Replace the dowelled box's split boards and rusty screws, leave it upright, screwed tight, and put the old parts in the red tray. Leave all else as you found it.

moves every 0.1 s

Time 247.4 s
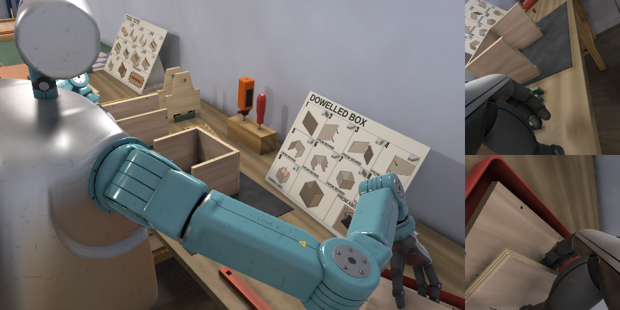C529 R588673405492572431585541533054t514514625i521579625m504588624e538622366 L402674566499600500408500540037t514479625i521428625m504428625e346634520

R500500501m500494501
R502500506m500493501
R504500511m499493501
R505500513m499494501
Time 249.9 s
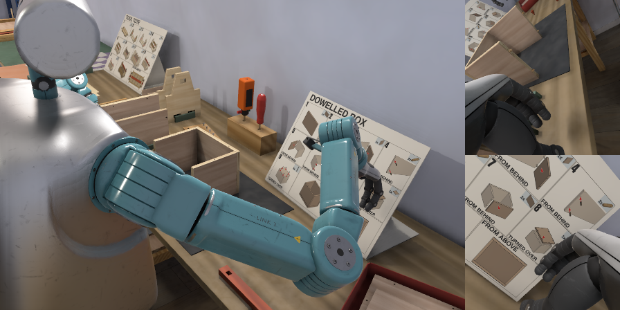C529 R569655463493600499587507548038t515520625i521573626m504574626e537631384 L402674563499600500408500540037t514479625i521428625m504428625e343635518

R455495542524501511500 L500500496
R451495537523501514500 L500500496
R448495532523500517500e486522503 L500500497
R445496528522500519500 L500500496
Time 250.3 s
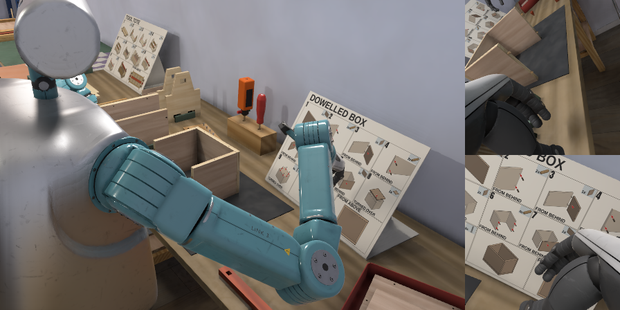C529 R548652480475591532587507549039t515520625i521574626m504574626e531640387 L402674562500600500408500540037t514479625i521428625m504428625e342635517

R443496525520500521500 L501500496
R442497523520500523500 L501499496
R442497521520500524500 L500499496
R444498515517499526500 L500500496
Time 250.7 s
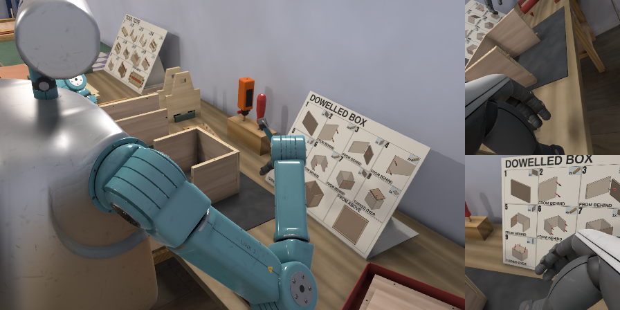C529 R523650491449566556583519552039t515520625i521574626m504574626e520652389 L402674560499600500408500540037t514479625i521428625m504428625e341635517

R445498508515498528500 L500500496
R446498504513498530500 L500500496
R446499501512497530500 L500499496
R446500501512497530500 L501499496
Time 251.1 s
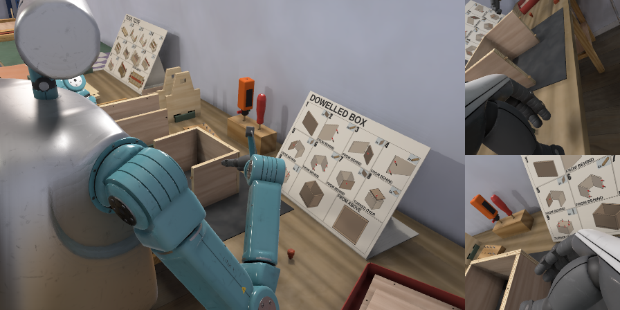C529 R499647494428527563568540561039t515520625i521574626m504574626e505663387 L402673558499600500408500540037t514479625i521428625m504428625e340635516

R450500501512497528500 L501500497
R469500500507498518500 L500500498
R488500500
hold
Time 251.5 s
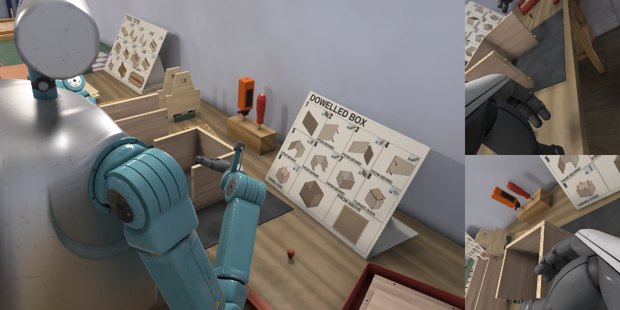C529 R485646494422500563555550567039t515520625i521574626m504574626e492669384 L402673557500600500408500540037t514479625i521428625m504428625e339635515

hold
hold
R500498500 L500498500
R500492500501500500500e502492498 L500493500500500499500e500494499
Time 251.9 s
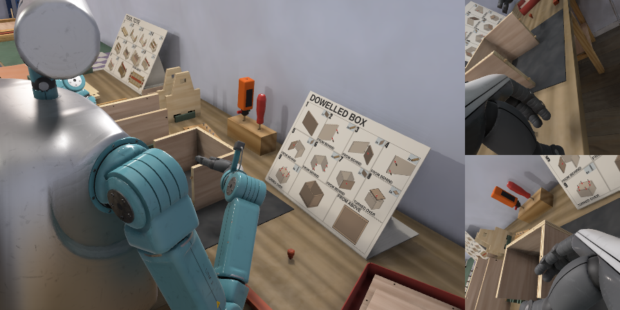C529 R485646494422500563555550567039t515520625i521574626m504574626e493669384 L402673557500600500408500540037t514479625i521428625m504428625e339635515

R500484499e502483497 L500485500e501486498
R500478499e502477498 L500478500e501480498
R500474499e503476500 L500473499e501478500
R501474500e503477501 L500474500e501478500
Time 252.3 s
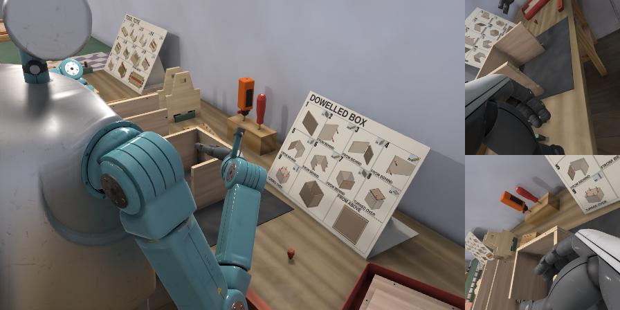C529 R485635494422499563554549568039t515520625i521574626m504574626e494660384 L402663557501600500408501540037t514479625i521428625m504428625e340628515

R500478500e501478500 L500478500e501479499
R500480500e500478499 L500480500e502480499
R500480500e500477499 L500480500e502480499
R500479500e501477499 L500479500e502479499
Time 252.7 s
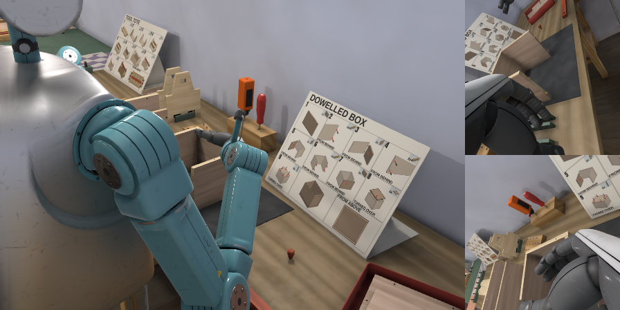C529 R485626494422500563555549568039t515520625i521574626m504574626e494651384 L402654557500600500408501540037t514479625i521428625m504428625e340619515

R500481500e500478499 L500480500e502480499
R500481500e500478499 L500480500e502480499
R500481500e500478499 L500481500e502480499
R500482501e500478498 L500483500e502480499
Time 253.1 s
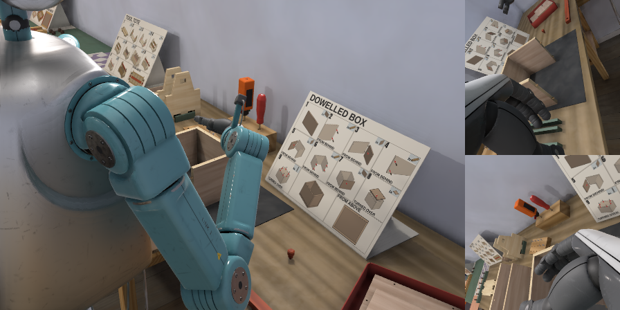C529 R485618494422500563554549568039t515520625i521574626m504574626e494642383 L402646557500600500408500540037t514479625i521428625m504428625e341610514

R500487501e499480497 L500488500e502483498
Re500488497
hold
hold
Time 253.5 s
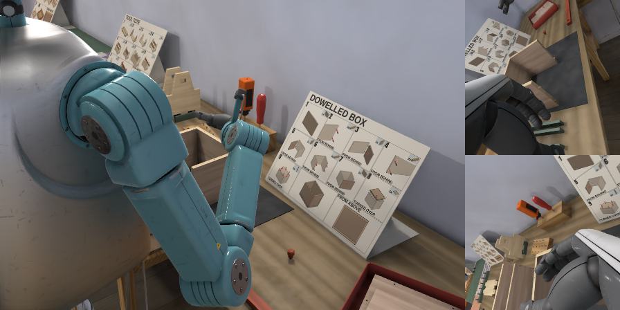C529 R485616494422500563554550568039t515520625i521574626m504574626e494636382 L402644557500600500408500540037t514479625i521428625m504428625e342606514

hold
hold
hold
B499503497
B496511487
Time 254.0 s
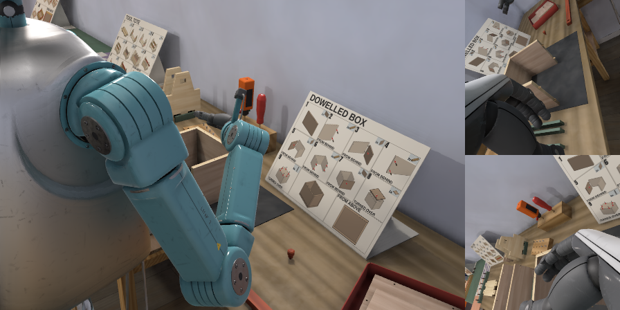C529 R485616494422499563555549568039t515520625i521574626m504574626e494636382 L402643557500600500409500540037t514479625i521428625m504428625e341606514

B491522473
B487534459
B485544448
B483552439
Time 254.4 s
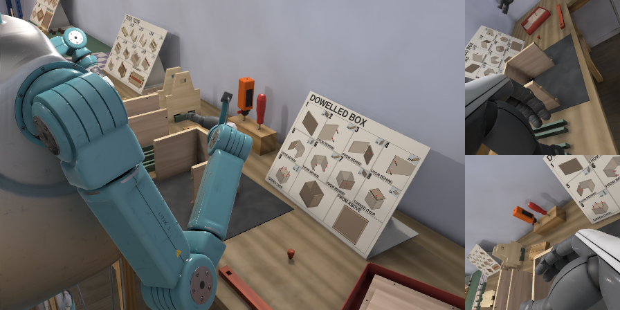C529 R480616490430499572562549561039t515520625i521574626m504574626e476636378 L405643562500600500414500551037t514479625i521428625m504428625e340606527

B481557433
B480560430
B480560430
B481557432
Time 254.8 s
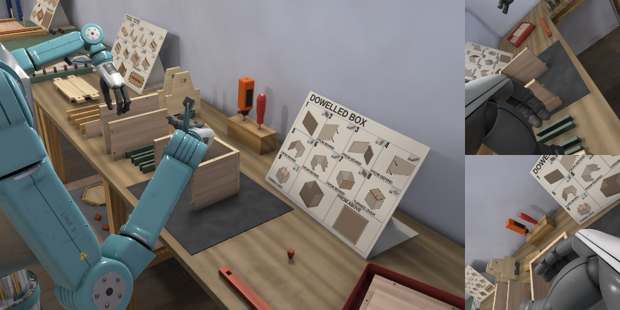C529 R470616485447500585574549546039t515520625i521574626m504574626e443636377 L412643572500600500426500568037t514479625i521428625m504428625e341606550

B483552438
B485545447
B488535458
B491524470
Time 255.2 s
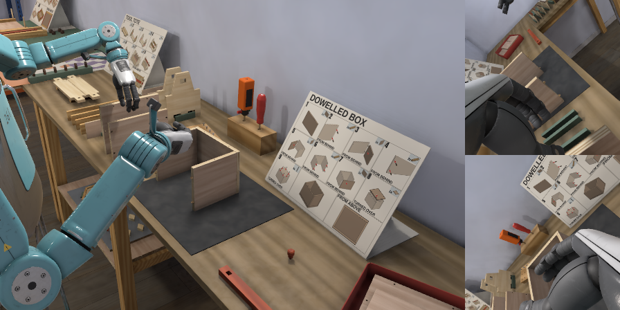C529 R461616483462500592580549534039t515520625i521574626m504574626e417636380 L418644578500600499439501579037t514479625i521428625m504428625e345606568

B495513484
hold
hold
hold
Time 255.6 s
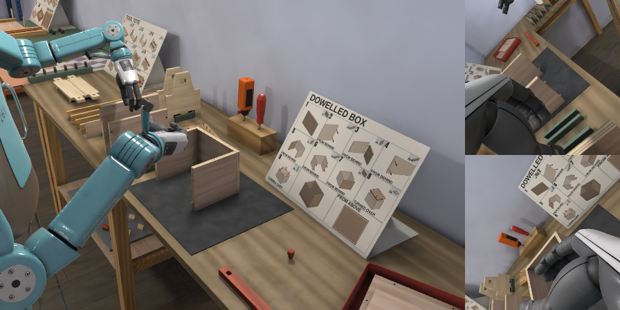C529 R460616483464500593581549531039t515520625i521574626m504574626e412636381 L420643579500600500441500581037t514479625i521428625m504428625e346606571

hold
hold
R500500500
hold
hold
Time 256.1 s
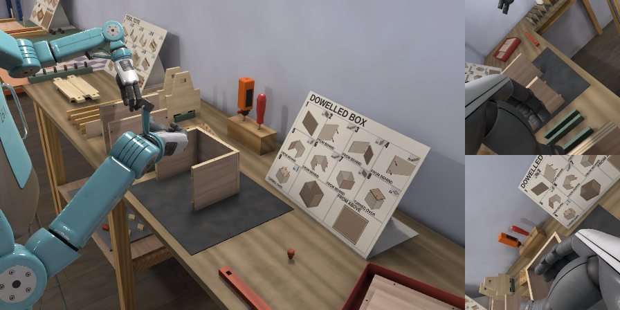C529 R460616482464500593581549531039t515520625i521574626m504574626e413636381 L420643579500600500441500581037t514479625i521428625m504428625e346606571

hold
L506511513
L512523525
L512532523500501500500
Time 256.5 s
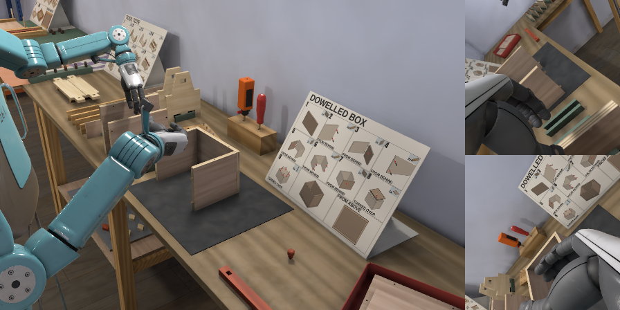C529 R460616483464500593581549531039t515520625i521574626m504574626e412636381 L423650585500600499441501581037t514479625i521428625m504428625e351606571

L508538515
L504542507
L502540503
L500526501
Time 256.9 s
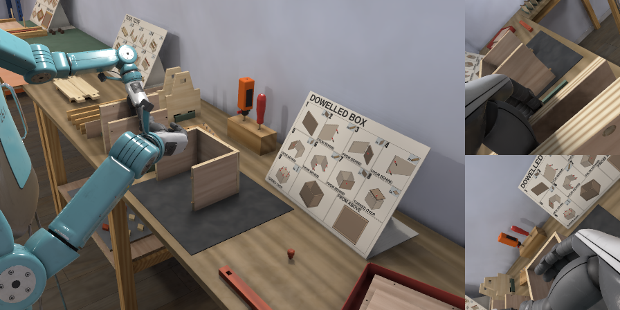C529 R460616483464500593581549531039t515520625i521574626m504574626e412636381 L425666588500600499441501581037t514479625i521428625m504428625e358609568

hold
hold
hold
L500500500
Lt501495500i500502500m500502500
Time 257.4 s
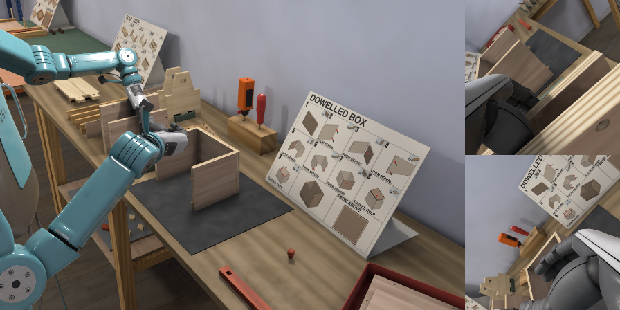C529 R460616483464500593581549531039t515520625i521574626m504574626e412636381 L424667588500600500441500581037t514479625i521428625m504428625e359609567

Lt501493500i500505500m500505500
hold
Lt500494500i500505500m500505500
Lt500495500i500505500m500505500
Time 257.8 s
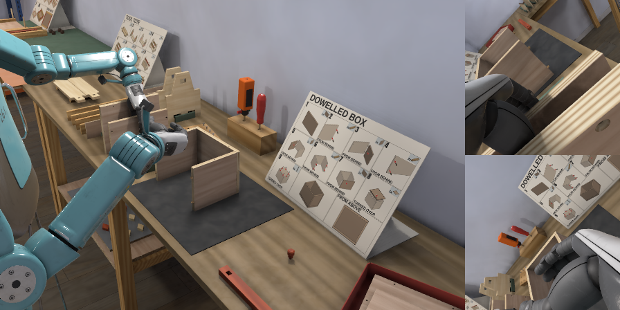C529 R460616483464500593581549531039t515520625i521574626m504574626e412636381 L424667588500600500441500581025t515472625i521433625m504433625e359609567

Lt500495500
Lt500495500i500505500m500505500
Lt500495500i500505500m500505500
Lt500495500i500505500m500505500
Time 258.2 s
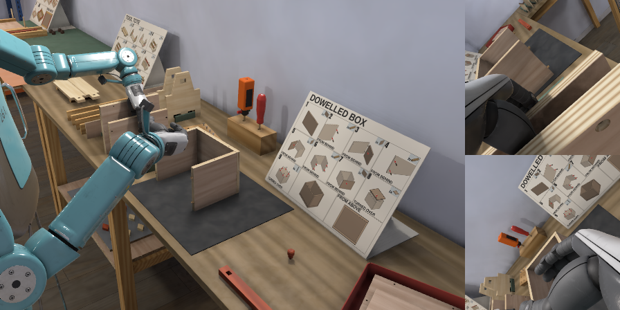C529 R460616483464500593581549531039t515520625i521574626m504574626e412636381 L424667588500600500441500581013t515466625i521438625m504438625e359609567

Lt500495500i500505500m500505500
Lt500499499m500502500
Lt501487495i499507497m500503498
Lt502475489i499514494m500507496
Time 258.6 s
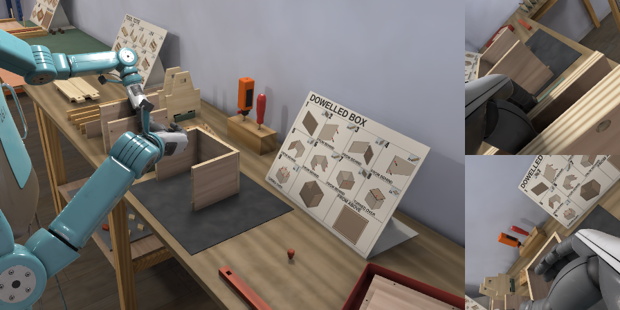C529 R460616483464500593581549531039t515520625i521574626m504574626e412636381 L424667588500600500441500581009t515465625i521442626m504441625e359609567

Lt504466484i499520491m500510495
Lt504468485i499520491
hold
hold
